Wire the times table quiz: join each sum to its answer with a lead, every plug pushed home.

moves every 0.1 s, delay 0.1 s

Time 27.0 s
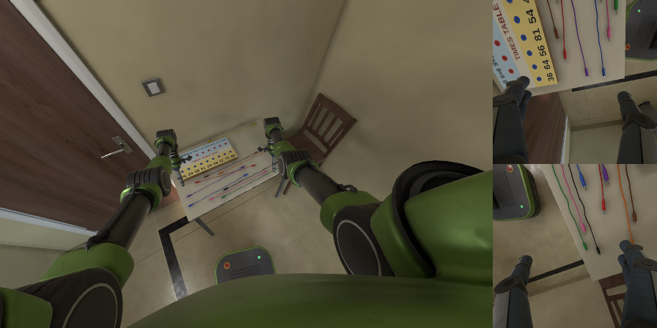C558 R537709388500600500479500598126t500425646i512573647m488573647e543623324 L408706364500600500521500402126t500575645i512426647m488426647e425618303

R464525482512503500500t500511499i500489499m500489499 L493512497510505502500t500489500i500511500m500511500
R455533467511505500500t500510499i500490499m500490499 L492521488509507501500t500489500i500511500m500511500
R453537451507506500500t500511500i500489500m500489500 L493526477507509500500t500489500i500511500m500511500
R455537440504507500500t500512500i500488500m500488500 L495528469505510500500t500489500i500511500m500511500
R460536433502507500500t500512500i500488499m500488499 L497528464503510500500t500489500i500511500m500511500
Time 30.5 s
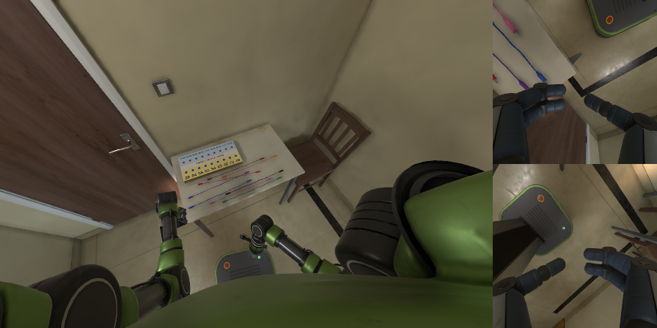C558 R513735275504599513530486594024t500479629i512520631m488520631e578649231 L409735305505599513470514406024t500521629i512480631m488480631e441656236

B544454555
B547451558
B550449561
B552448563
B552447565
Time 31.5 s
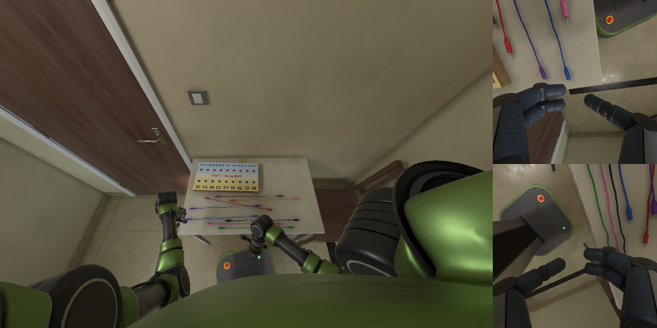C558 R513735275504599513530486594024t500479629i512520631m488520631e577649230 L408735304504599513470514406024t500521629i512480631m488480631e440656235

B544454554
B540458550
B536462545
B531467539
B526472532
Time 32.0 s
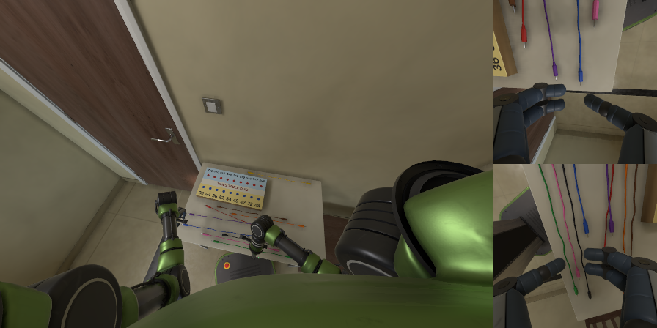C558 R513735274504599513530487594024t500479629i512520631m488520631e578649232 L408735304504599513470514406024t500521629i512480631m488480631e441656235

B520478526
B515483519
B509489513
hold
hold
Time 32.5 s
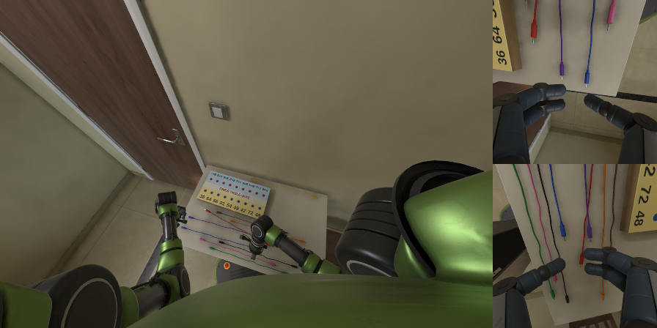C558 R513735274504599513530486594024t500479629i512520631m488520631e577649229 L408735303504599513470514406024t500521629i512480631m488480631e441656234

hold
L499500499
hold
hold
hold
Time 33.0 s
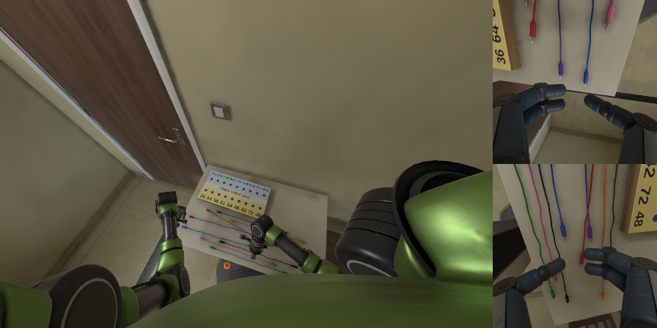C558 R513735275504599513530486594024t500479629i512520631m488520631e578649231 L409735305505599513470514406024t500521629i512480631m488480631e441656236

hold
hold
hold
R500502499 L500502499
R500508499e500509500 L500508499e500509500
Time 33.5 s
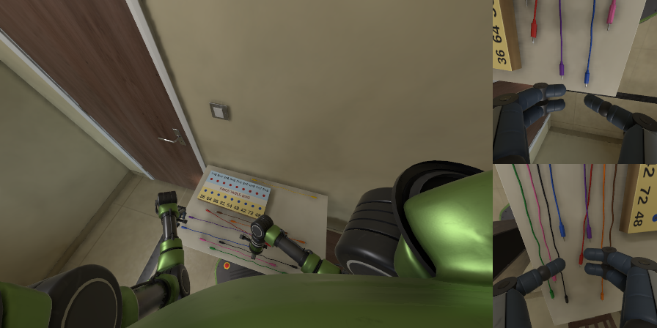C558 R513735275504599513530486594024t500479629i512520631m488520631e577649230 L408735304504599513470514406024t500521629i512480631m488480631e441656235

R500518500e500518500 L500517500e500518500
R500527500e500526500 L500527499e500526500
R500533500e499529501 L500533499e500528501
R500532499e499529501 L500533499e500528501
R500530499e500528500 L500530500e500528501
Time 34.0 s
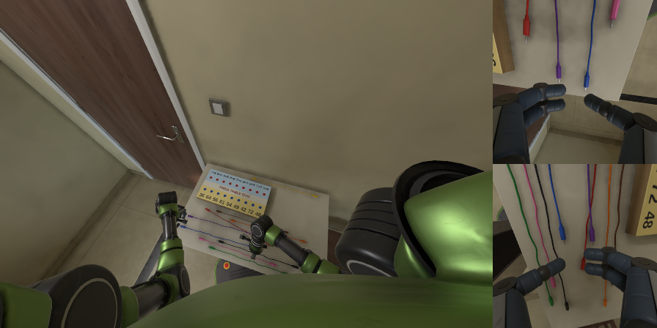C558 R513736275504599513530486594024t500479629i512520631m488520631e577650231 L408736304504599513470514406024t500521629i512480631m488480631e441656236

R500525499e501527499 L500525500e500528499
R501518499e502524498 L501517500e501525498
hold
hold
hold
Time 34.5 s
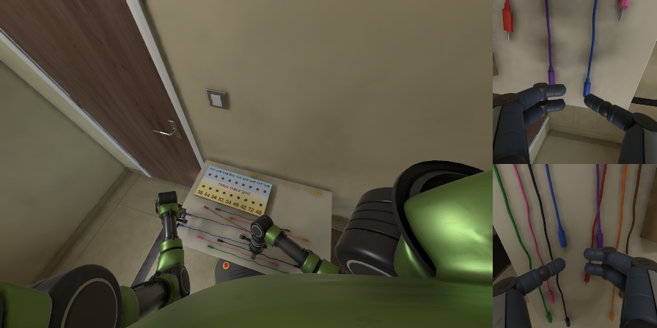C558 R513735275504599513530486594024t500479629i512520631m488520631e578649230 L408735304504599513470514406024t500521629i512480631m488480631e441656235

hold
R489512498494499502500t500504500i500497500m500497500 L497512493494497502500t500497500i500503500m500503500
R478523496489498503500t500505497i500496498m500496498 L495522488489495503500t500495497i500504498m500504498
R476527497488497503500t500503500i500497500m500497500 L494527487487494504500t500497500i500503500m500503500
R481524497490498502500t500506497i500495498m500495498 L495525490490495503500t500494497i500505498m500505498
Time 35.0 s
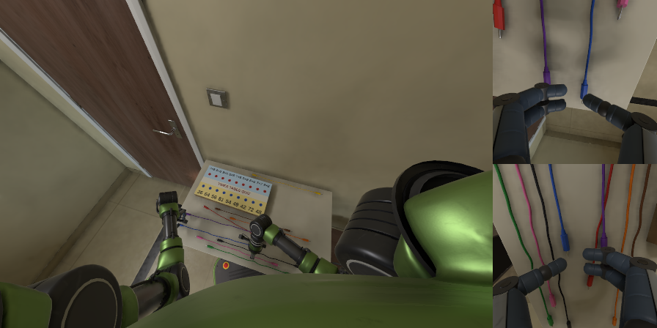C558 R510738275502600509530491595019t500482629i512518630m488518630e574651233 L408738303503600509472509405019t500519629i512482630m488482630e440656238

R490518498t500499502i500501501m500501501 L497519495t500501501i500499501m500499501
R496514498t500499502i500501501m500501501 L499514497i500499501m500499501
R499510498 L501509498t500502502
R500508499 L501507498
hold
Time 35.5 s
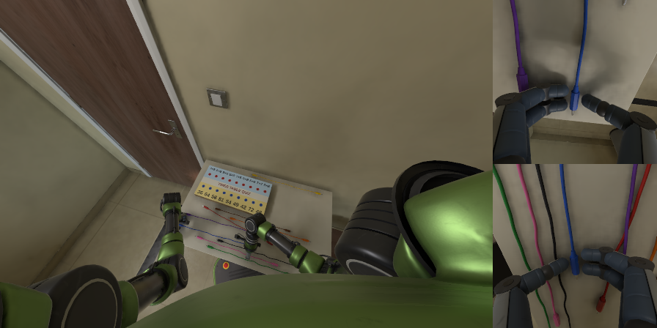C558 R506746273501600500528500596016t500483629i512517631m488517631e568653238 L406746300500600500476500403017t500517629i512483631m488483631e438655243

Rt500498501 Lt500501501
hold
Lt500502502
Rt500497502
Lt500502503
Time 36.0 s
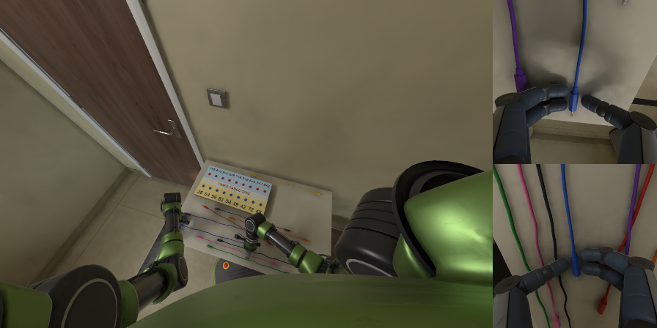C558 R505746274500600500528500596016t500484628i512516630m488516630e568653239 L406746301500600500476500403016t500517628i512483630m488483630e438655244

Rt500503502i500495500m500495500 Lt500497502i500505500m500505500
hold
Ri500495500m500495500 Lt500497501i500505500m500505500
Rt500503501i500495500m500495500 Lt500497501i500505500m500505500
Rt500499501i500495500m500500501 Lt500501501i500505500m500501500
Ri500500499m500499500 Lt500500501i500501499m500501499
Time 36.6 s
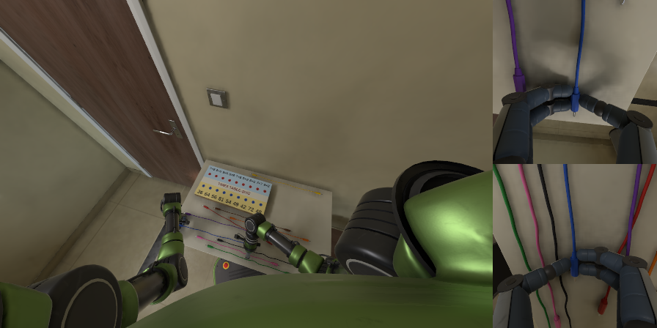C558 R505746274500600500528500596007t500487628i512511631m488511631e568654239 L406746301500600500476500403008t500514628i512489631m488489631e438655244

Rt500503499i500499498m500498498 Lt500496498i500502498m500503498
Rt500507497i500497498m500495497 Lt500492496i500504497m500506497
Rt500509496i500494497m500494497 Lt500492496i500505497m500506497
Rm500494497
R501500500 L501501500i500505498
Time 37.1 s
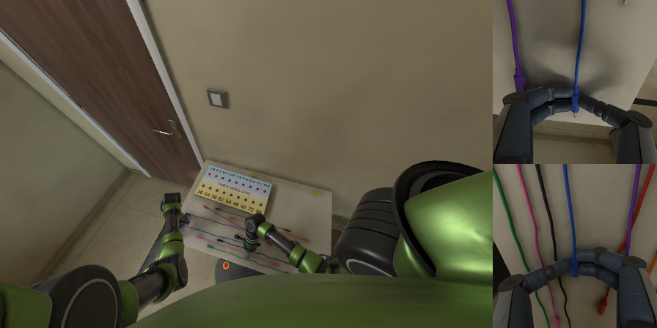C558 R505746274500600500528500596005t500488627i512510629m488510630e568654239 L406746300500600500476500403005t500512627i512490629m488490629e438655244

R501497500m500494497 L501497500
R499492500 L503492499
R498485501 L504485499
R497483500 L505483498t500497499i500504498m500504498
hold
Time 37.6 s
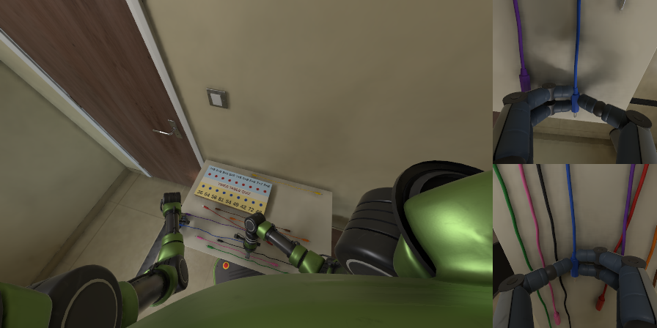C558 R505743274501600500528500596005t500488627i512510630m488510630e569653238 L407744300500600500476500403005t500512627i512490630m488490630e439656242

R499494499 Lt500496499
hold
L500499500
hold
R499498501501500501500 L501498500501500499500
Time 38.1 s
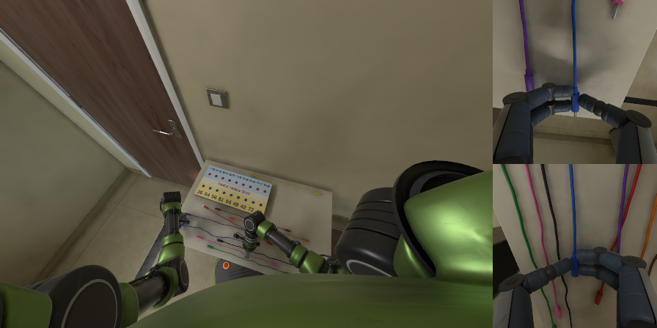C558 R504741274501600500528500596005t500488627i512510630m488510630e569653238 L408741300500600500476500403006t500512628i512490630m488490630e439656241

R497487506502500505500 L508492503504498496500
R493475514505501509500 L517486507507496492500
R487465525507502515500 L529483512511492486500
R481461535510503519500 L538485516514489482500
R477460544511503521500 L542487520516487479500
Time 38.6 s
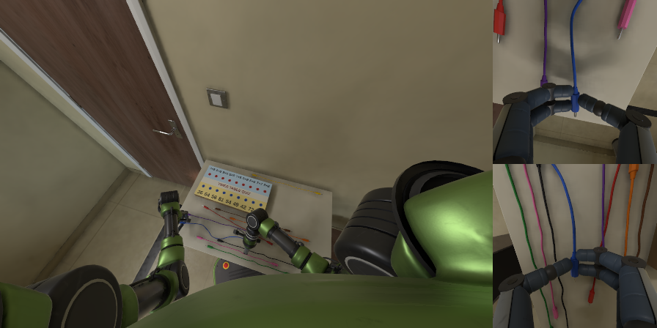C558 R502734279490599505529498596005t500488627i512510630m488511630e570652235 L414738303509599508481510402006t500512628i512490630m488490630e440656238

R474460549511503521500 L543487522517486478500t500494496i500505498m500505498
R472462552511503521500 L542486524517485478500t500493496
R471463554511502521500 L541483525517485477500t500492495i500506497m500506497
R471465555511502521500 L539480525516485477500
R471465556511503520500 L537476525516485477500t500493496i500507497m500507497
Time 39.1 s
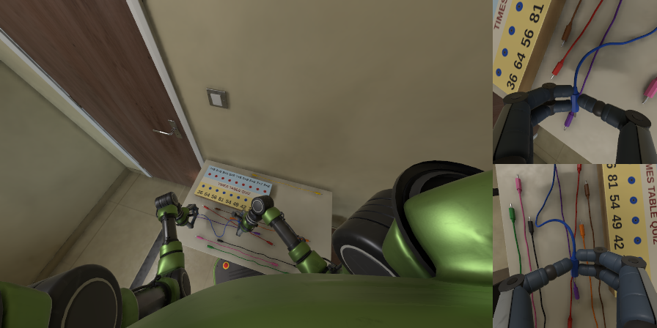C558 R490718300462590520534493594005t500488627i512510630m488511630e565653233 L431732313533588534507533406005t500512627i512490630m488490630e442656233

R470466556511503520500 L534473525515484477500
R470466556511503520500 L531470524515484476500
R470467556511503520500 L527467524514484476500
R470468556510503520500 L525464523514484475500
R469468557510503520500 L522461522514484475500
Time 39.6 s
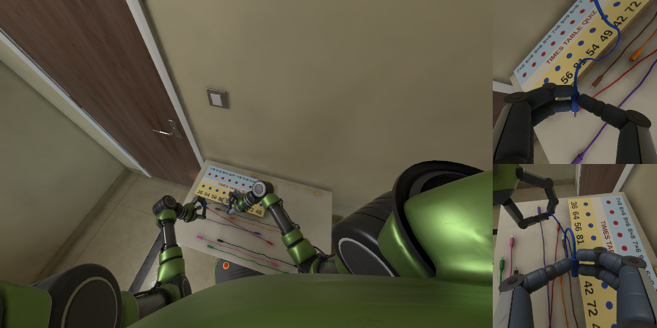C558 R477704323440573534540490591005t500488627i512510630m488511630e557655242 L445720323548565558539543419004t500512627i512490630m488490630e444656228

R469469557510502520500 L518459521513485475500
R469469557511503521500 L514457519512485475500
R469470556511503521500 L511455518512485475500
R469471555511503522500 L507453516512485474500
R470472555511503522500 L504452513511485473500
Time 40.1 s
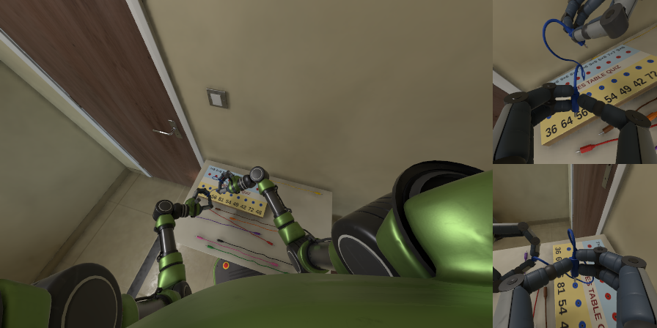C558 R464691347425548545546489588005t500488627i512510630m488511630e550656256 L452703332551537578569537438004t500512627i512490630m488490630e446656224

R471473554512503523500 L500452511511486473500
R473475551512504523500 L497452509510487473500
R477479543511503521500 L494457506509489476500
R482484533509503518500 L493465504508491480500
R489489520507502512500 L495477501505494487500
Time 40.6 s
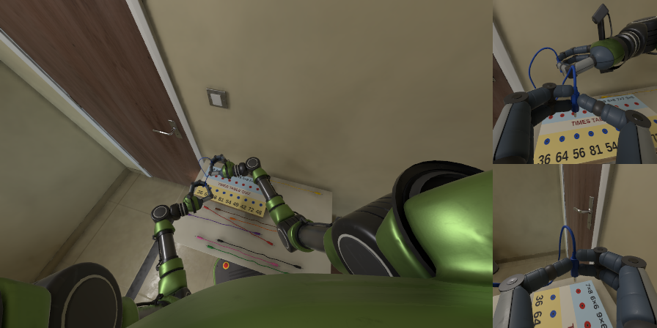C558 R453681368417515553553491585005t500488627i512510630m488511630e543654273 L451683337543508590589514456004t500512627i512490630m488490630e448656219

Lt500494497i500506497m500506497
L500495499t500495498i500504498m500505498
R500499499
L501499499501500500500i500505498
hold
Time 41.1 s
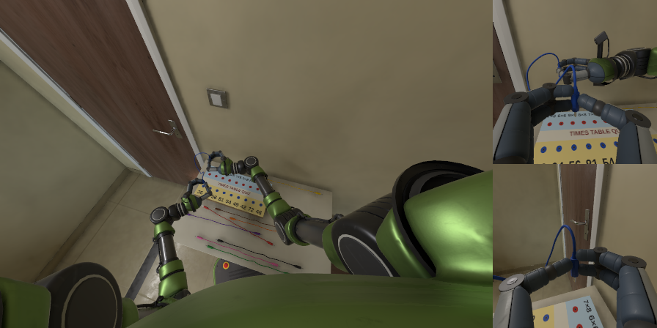C558 R451679372417506555555491583005t500488627i512510630m488511630e540652279 L450679337540502592591508460005t500512628i512490630m488490630e449655218

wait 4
R501499498 L501499498
hold
hold
R501499499 L501499499
hold
hold
R501500499 L501501499
R501504499e500505501 L501505499e500505501
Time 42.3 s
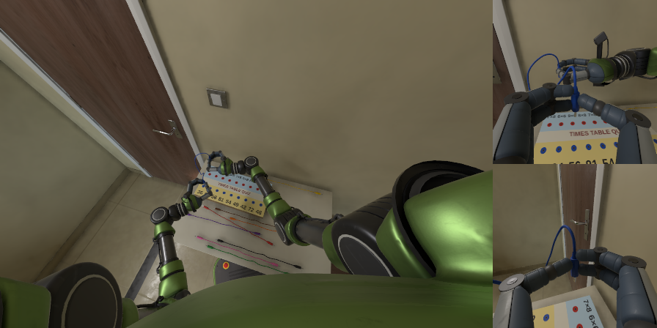C558 R451679372417506555555491583005t500488627i512510630m488511630e540652278 L450679337540501592591508460005t500512628i512490631m488490630e449655218

R501511499e500512501 L501511499e500512501
R500519499e500520501 L500518499e500520500
R500525499e499525501 L500525499e500525501
R500531499e499527502 L500532499e499528502
R500532499e499528502 L501533499e499528502
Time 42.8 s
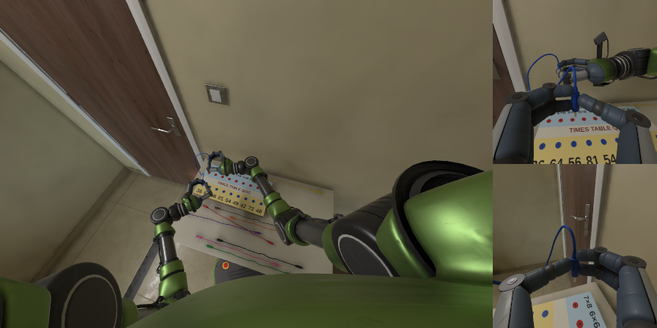C558 R451679372417506555555491583005t500488627i512510630m488511630e540652279 L450680337540501592591508460005t500512628i512490631m488490630e449655218

R501531499e499528502 L501531499e499528501
R501528499e500528501 L501528499e499528501
R501528499e500528501 L500528499e500528501
R500528499e500528501 L500528499e500528501
R500528499e499528501 L500528499e499528501
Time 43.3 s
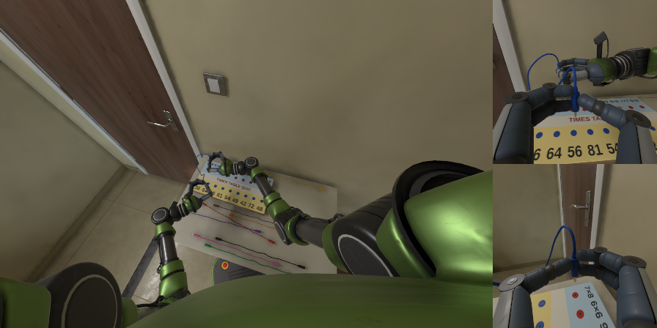C558 R451680371417506555555491583005t500488627i512510630m488511630e540651279 L450681337540501592591508460005t500512628i512490631m488490630e449654218

R500526499e500528501 L500526499e500528500
R501526499e500528500 L501526499e500528500
R501526499e500528500 L501526499e500528500
R501527499e500528501 L501527499e500528501
R500527499e500528501 L500528499e499528501
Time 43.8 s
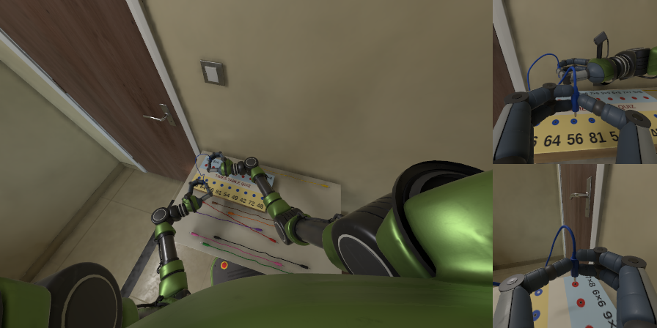C558 R451680371417506555555491583005t500488627i512510630m488511630e540651279 L450681337540501592591508460005t500512628i512490631m488490630e449654218

R500527499e500528501 L500527500e500528501
R500527499e500528501 L500527500e500528501
R500526499e500528501 L501525500e500528500
R501522499e500528500 L501522499e500528499
R501516499e500524499 L501517499e501524499
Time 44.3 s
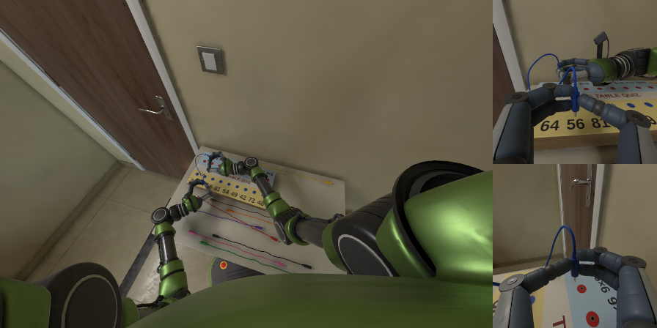C558 R451680371417506555555491583005t500488627i512510630m488511630e540651279 L450680337540501592591508460005t500512628i512490631m488490630e449654219

R501509499
L500504499
hold
hold
R487502508 L506502514
R474504517499500500500 L512504529
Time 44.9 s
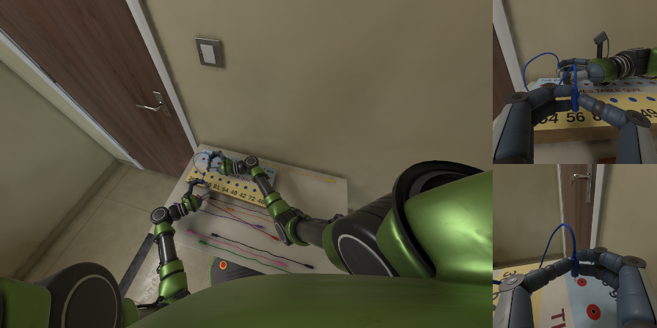C558 R451678371417506555555491583005t500488627i512510630m488511630e540652278 L450679337540501592591508460005t500512628i512490631m488490630e449655218

R466505523 L516506538500500499500
R467507521499500500500 L515508537
R477506515 L511507526t500494497i500505497
R486504508 L507505515t500495497
R494502503
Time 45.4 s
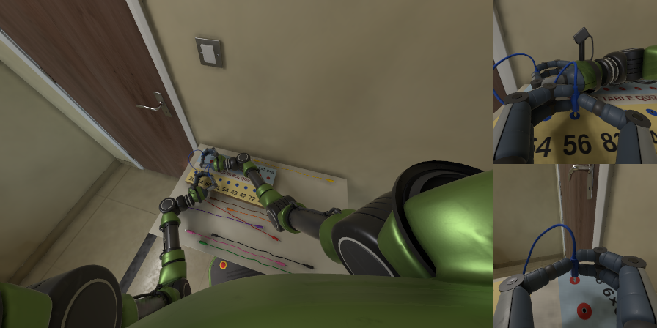C558 R441681379417506555555492583005t500488627i512510630m488511630e533647289 L455681349540501592591507460005t500512628i512490631m488490630e445656226

hold
L501500500499500500500
hold
hold
hold
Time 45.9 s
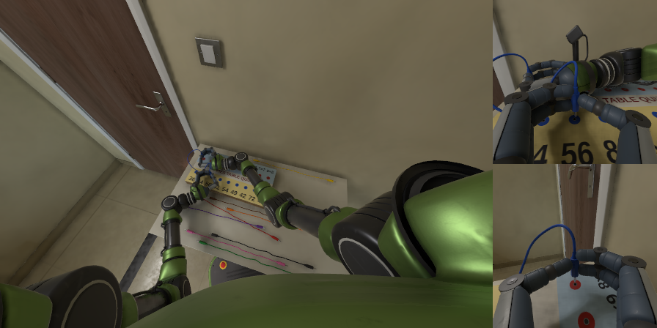C558 R439682380417506555555492583005t500488627i512510630m488511630e532646292 L456682351540502592591507460005t500512628i512490630m488490630e444656228

R501501499 L500501499
R501502499 L500503499
R501505499 L500505499
R501506499 L501506499
R501507499499500499500 L501506499
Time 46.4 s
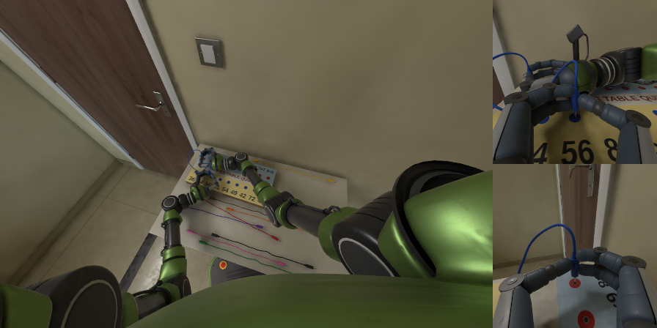C558 R439683380417506555555492583005t500488627i512510630m488511630e531646292 L456683351540502592591507460005t500512628i512490630m488490630e444656228

R502505498498500497500 L501506499
R502506498497500495500 L500507499499500501500
R503506498496500494500 L500507499498500501500
R502506498 L500506499t500494497m500506497
Lt500493496i500506497m500507496
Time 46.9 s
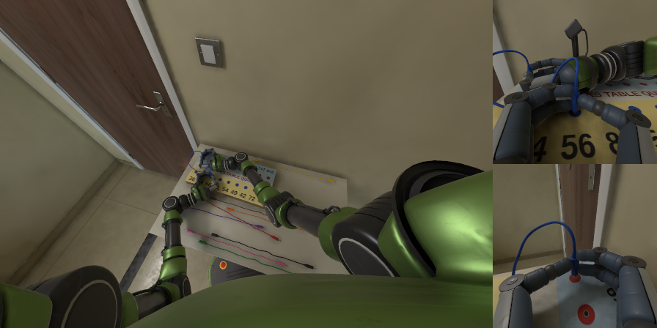C558 R439685380417512555554492584004t500489627i512510630m488510630e531646292 L456686351540503592591507460005t500512628i512490630m488490631e443656229

Lt500492496
hold
hold
hold
R501504498501500499500t500509495i500492496m500492496 L501504498500500501500t500491495i500508496m500509495
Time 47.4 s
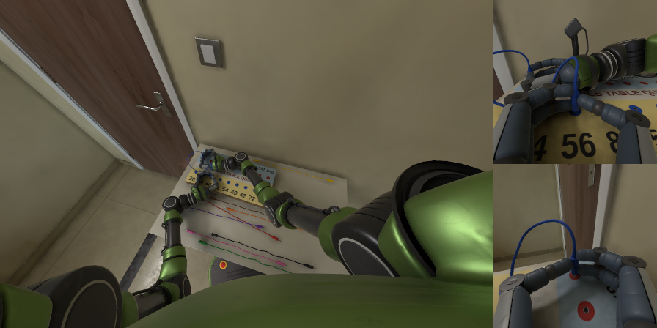C558 R439686380417514555554493584004t500489627i512510630m488510630e531646292 L455686352540503592591507460004t500512628i512490630m488490631e443656230

R500507498502500498500t500513491i500488494m500488494 L501507498501500503500t500486490i500512493m500513492
R500510498503499498500t500514490i500487493m500487493 L502510498t500485489
R500512498503499498500 L502511499501500503500i500513492m500513492
R501514498 L501511499
R501515498500500498500 L501513499
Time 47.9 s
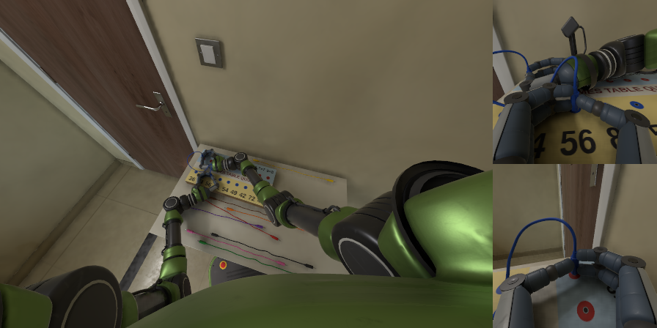C558 R439687380417513555553489584002t500491626i512510630m488510630e531646293 L455688352540503592591511460003t500510627i512490630m488490630e443656230

R501515498t500512492 L501513499499500501500
hold
hold
hold
R500505499 L500506499t500487492
R500500499t500508496i500491495m500491495 L500501499t500492495i500510494m500509494
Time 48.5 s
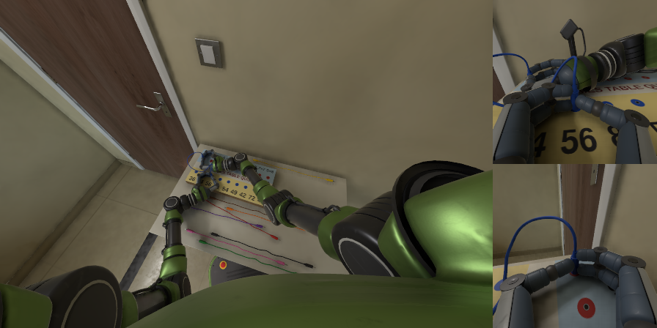C557 R439688381417513555554488584002t500491626i512510630m488510630e530645295 L455688353540503592591513460002t500509626i512489630m488491630e442656232

R500499499t500500501i500499498m500499498 L500500499t500500501i500502498m500501498
R501499498t500494503i500504500m500505500 L500500498t500506503i500497500m500495500
R505498495t500493504i500505500m500505500 L498499494t500507504i500496500m500494500
R511497491t500493504i500504501m500505501 L496497487t500506503i500496500
R524493483t500497502m500502501 L490492475i500498500m500496501
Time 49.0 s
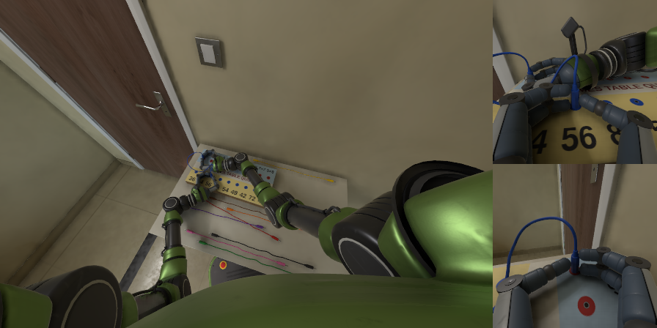C558 R440687378418515555553488584013t500484630i512515630m488514631e533647290 L455687349540504592591512460014t500516630i512485631m488485630e444656227

R536489475m500501500 L486488463t500501500
R545487469i500499500 L481484452t500499500m500500501
R549485468t500501500 L478483445i500501500m500501500
R549486468t500501499 L476483441
R547489467 L476485443
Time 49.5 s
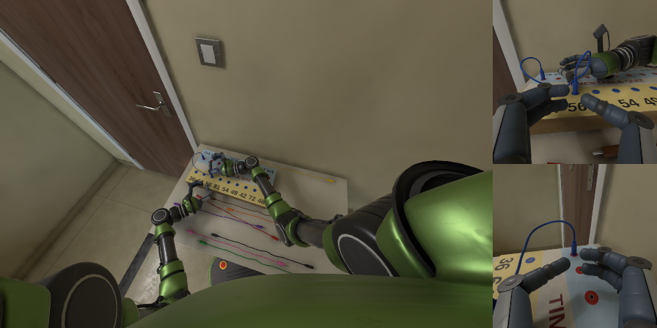C558 R455683370418514555554488583011t500487629i512515631m488515631e541653277 L448683334540504592591512460014t500516630i512485631m488484631e449655218

R535492472t500496500 L484489457
L491493476
R506498495t500499500i500501500 L497498492
R501500500
hold
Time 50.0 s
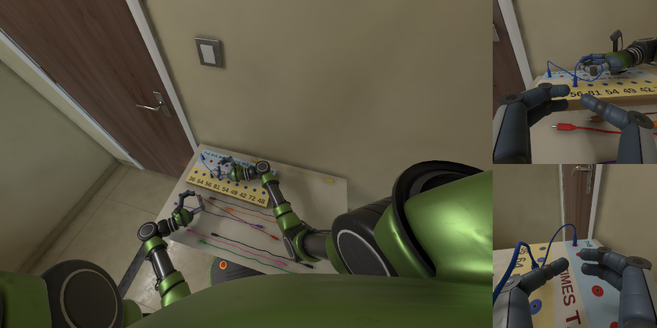C558 R465680362418514555553488584014t500483629i512515631m488515631e547655266 L443679322540504592591512460014t500516630i512485631m488485631e457653213

hold
hold
R511497492
R521495486
R529493480
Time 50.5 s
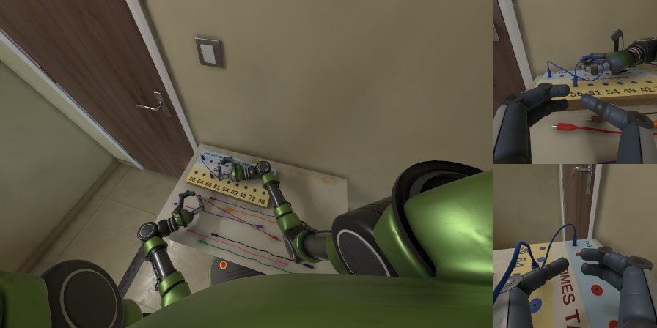C558 R468680361417514555553488584015t500483629i512515631m488515631e548656263 L443680321540504592591512460014t500516630i512485631m488485631e458653213

R530492480t500501500
R522494484
R513497491
hold
hold
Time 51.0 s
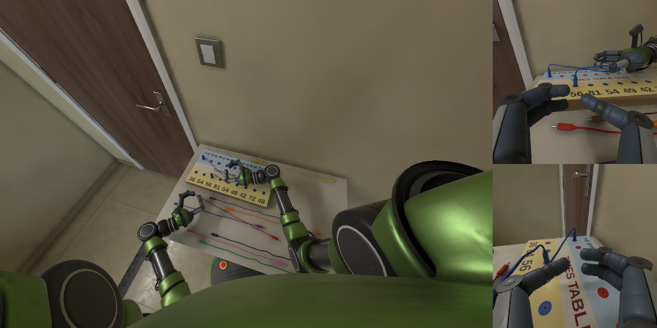C558 R475678356418514555554488584013t500485629i512515631m488515631e550656256 L443680322540504592591512460014t500516630i512485631m488485631e458653213

Rt500499501
hold
B500500497
Rt500499500 B500500490
B500500479
B500500468
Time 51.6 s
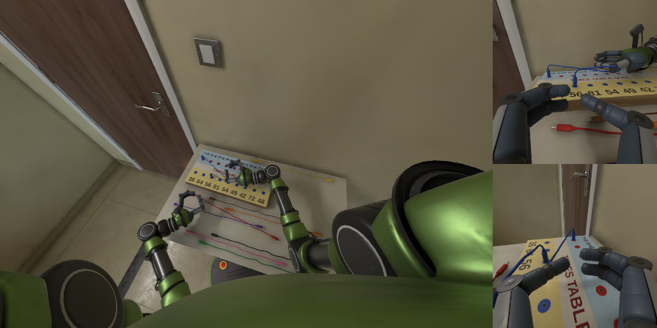C558 R476678355418514555554488583014t500484630i512515631m488515631e550656256 L443680321540504592591512460014t500516630i512485631m488485631e458653213

B499500457
B499500447
B499501439
B500501432
B500501426
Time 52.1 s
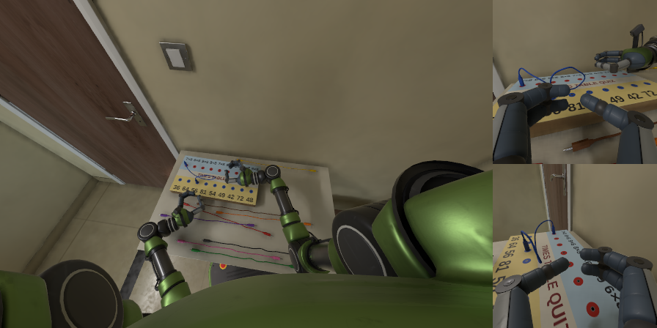C558 R475678355418514555554488584015t500483630i512515631m488515631e550656256 L443679322540504592591512460014t500516630i512485631m488485631e457653213

B500500420
B499500417
B499500416
B499501417
B499501418
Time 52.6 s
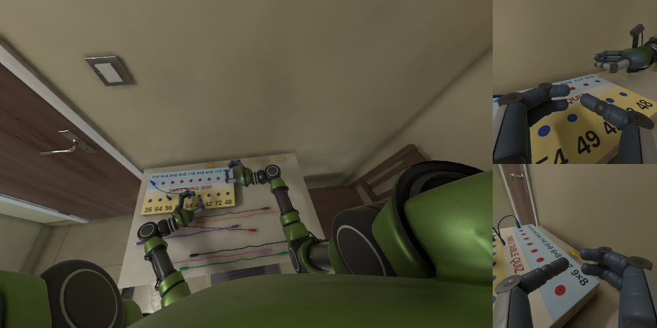C558 R476678355417514555553488584015t500483630i512515631m488515631e550656256 L443680321540504592591512460014t500516630i512485631m488485631e457653213

B499501421
B500500427
B500500433
B500500441
B499501450
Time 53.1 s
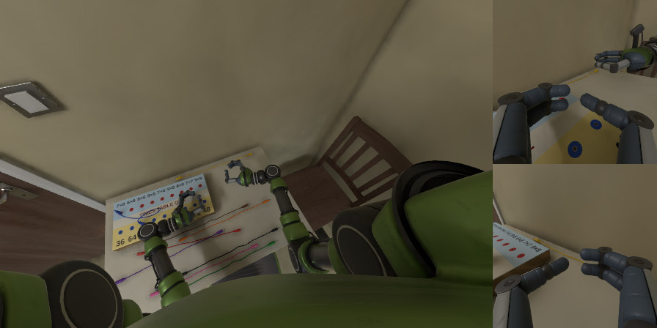C558 R476678355417514555553488584015t500483630i512515631m488515631e550656256 L443680322540504592591512460014t500516630i512485631m488485631e458653213

B499500460
B499500470
B500500481
hold
hold
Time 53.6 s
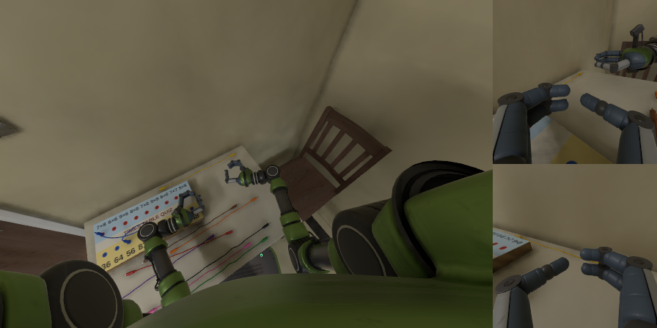C558 R475678355417514555553488584015t500483630i512515631m488515631e550656256 L443680322540504592591512460014t500516630i512485631m488485631e457653213

hold
hold
hold
hold
R500499499 L502498500501501501500t500501500i500499500
R500497498t500495500i500505500m500505500 L508493505503504503500t500509500i500491500m500492500
